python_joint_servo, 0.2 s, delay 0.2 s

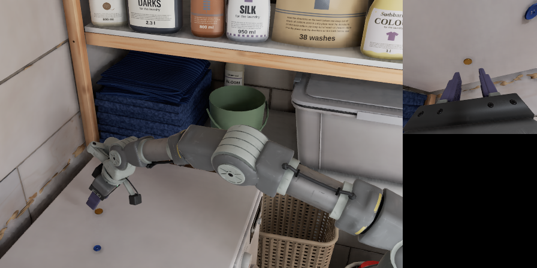R joints 49 69 -19 50 29 31 -15, 469 -651 41, 30 -44 -85, 82 57 0, 42. Torso joints 132. Camera 658 359 872, -38 -76 -53, -89 45 0
arm.servo_j([0.848, 1.209, -0.325, 0.875, 0.498, 0.547, -0.268])
arm.gripper.move(0.042)
torso.move(0.132)

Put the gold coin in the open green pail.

arm.servo_j([0.843, 1.215, -0.328, 0.877, 0.501, 0.526, -0.261])
